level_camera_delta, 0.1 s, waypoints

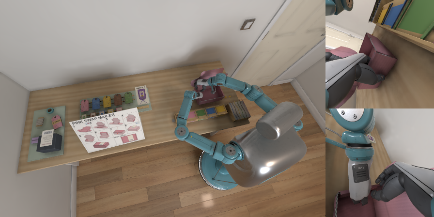R 317 1039 645, 1 100 0, -85 1 53, 25, tips 15 25 124, 21 63 125, 4 68 125. L 304 1130 621, -9 93 36, -96 1 -27, 4, tips 16 -48 123, 22 -66 124, 4 -67 124. Base. Camera 1151, 2 91 41, 100 -2 0

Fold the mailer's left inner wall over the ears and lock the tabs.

R486510499501499500489t500506500i500494500m500493500 L499501500500500499496t501475486i499513496m500509497 B500500500
